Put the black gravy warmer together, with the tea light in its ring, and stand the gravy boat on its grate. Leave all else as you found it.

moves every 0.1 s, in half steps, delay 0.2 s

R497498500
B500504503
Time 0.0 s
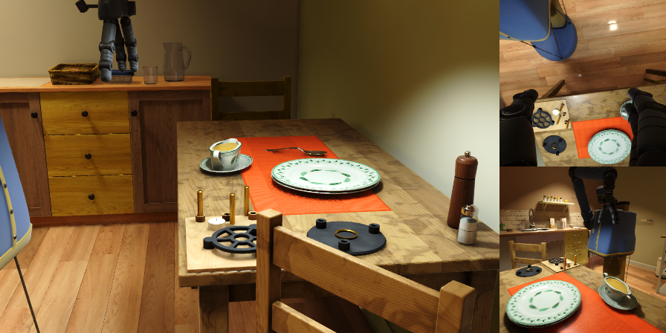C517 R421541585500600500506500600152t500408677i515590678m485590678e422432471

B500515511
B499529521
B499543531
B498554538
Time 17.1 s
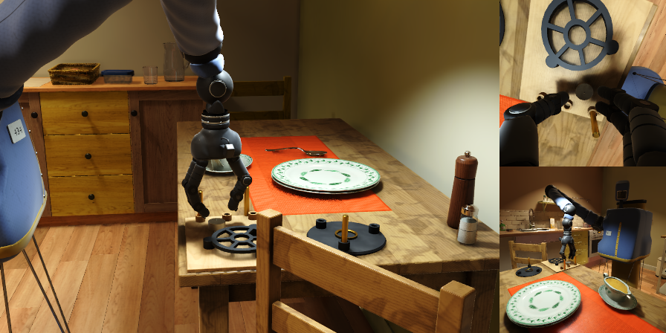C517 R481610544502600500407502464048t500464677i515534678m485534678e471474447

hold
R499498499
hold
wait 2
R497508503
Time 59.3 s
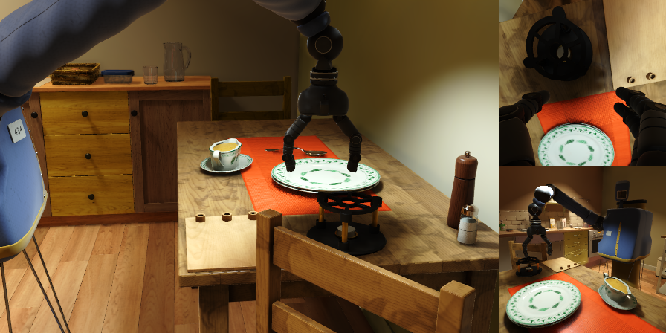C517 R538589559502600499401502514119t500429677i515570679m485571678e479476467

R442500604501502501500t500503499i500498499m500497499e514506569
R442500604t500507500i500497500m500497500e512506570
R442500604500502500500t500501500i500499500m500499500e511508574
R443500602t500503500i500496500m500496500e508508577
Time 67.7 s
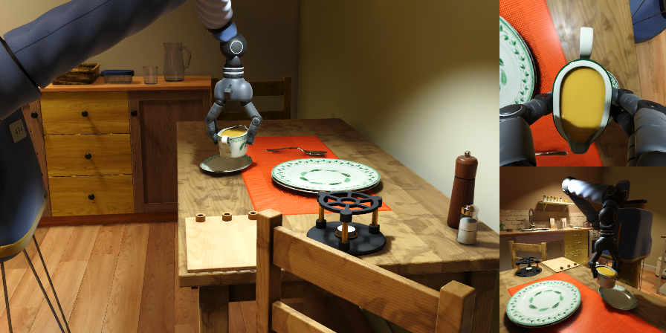C517 R487599652500600499403500522076t500448676i515546678m485547678e474481546

R542480417497500500500e513484434
R542480417e512486433
R541480418e511488434
R542480420e509490433
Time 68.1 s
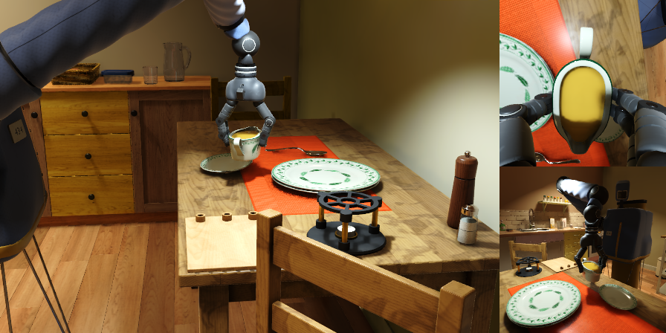C517 R498596632500600499403500522076t500448676i515546678m485547678e479476527

R542480420e506490436
R542480420e504490436
R541480418e502490438
R541478418e500490441
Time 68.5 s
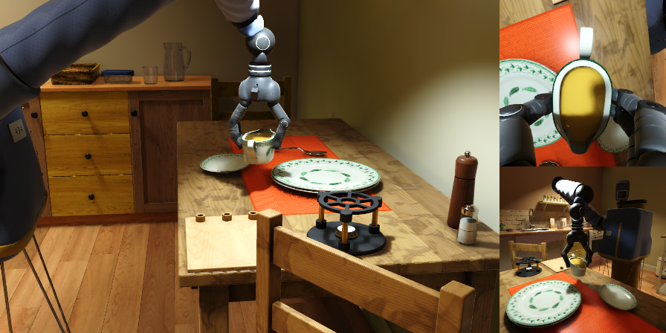C517 R506593617500600499403500523076t500448676i515546678m485547678e480475515

R541480418e498492442
R541480421497500500500e498494445
R542480420e498494445
R542480420e496494445
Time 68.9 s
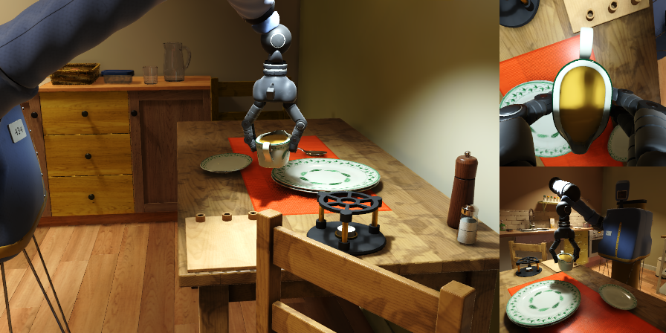C517 R516590598500600498403500522076t500448676i515546678m485547678e480472498

R541480418e493494445
R541480418e493494448
R542480420e493496451
R542480420e492496455
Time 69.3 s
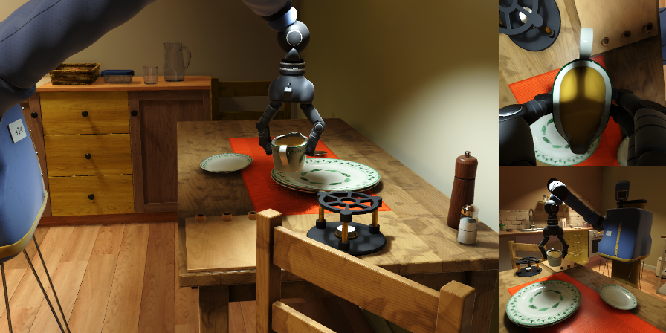C517 R526587581499600497403500522076t500448676i515546678m485547678e478470485

R541480421e491498457
R540478420e492498458
R541478418499500499500e492498461
R541478418e492498464
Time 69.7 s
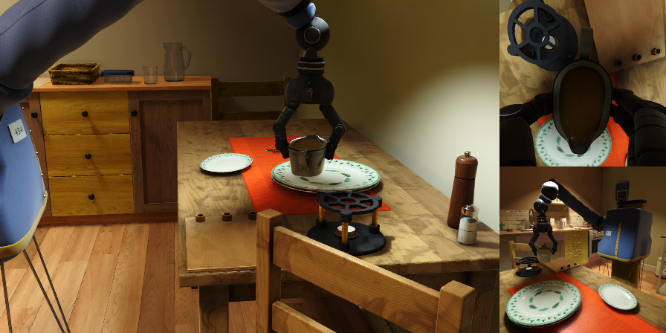C517 R535585564499600497403500522076t500448676i515546678m485547678e476469475

R538480424e493500469
R537482429499500499500e494502473
R533484436e497502479
R528488447e501504484
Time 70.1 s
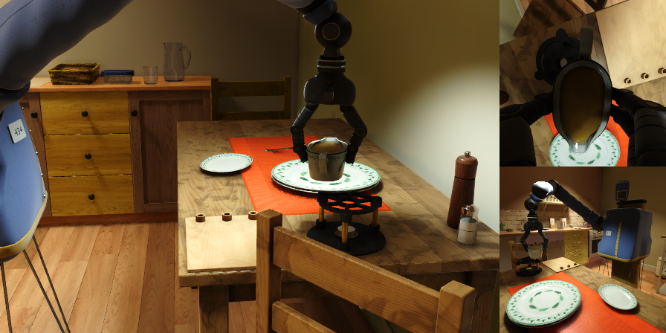C517 R544582547499600497403500522076t500448676i515546678m485547678e474469466

R522498458e502508489
R517510467e507514490
R510520477e511518494
R506524487499500499500e514520496
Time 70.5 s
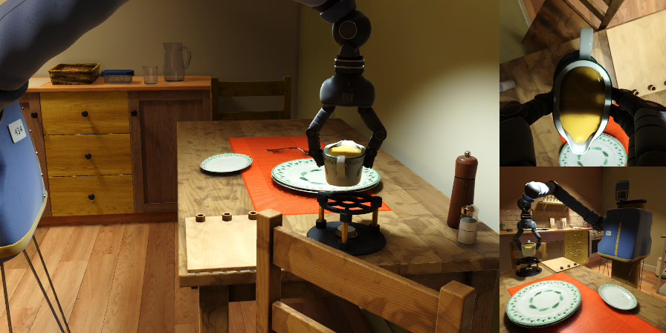C517 R550582537499600497402500522076t500448676i515546678m485547678e473469463

R501522496e513518501
R497514500e510514501
R496502502e507510501
Re506506503
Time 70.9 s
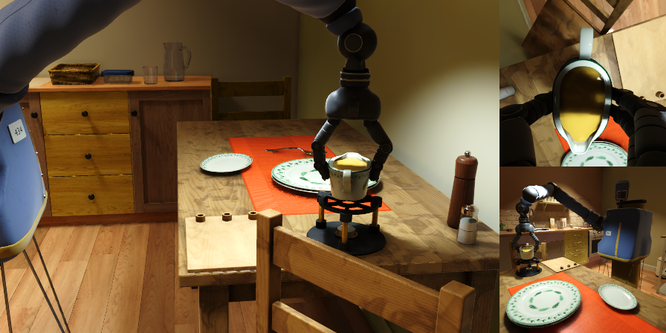C517 R552588533499600496402500522076t500448676i515546678m485547678e475472461

hold
hold
hold
hold
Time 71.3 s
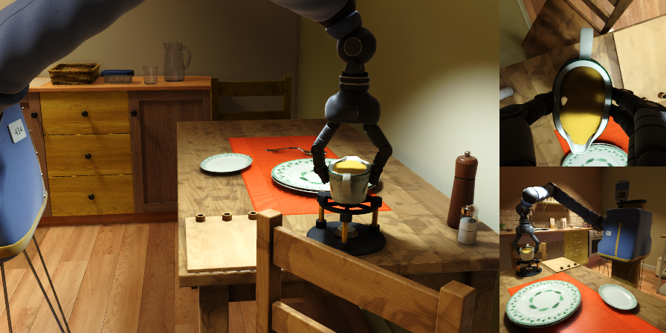C517 R552589533500600496402501522076t500448676i515546678m485547678e475473461

hold
R496492504
hold
hold
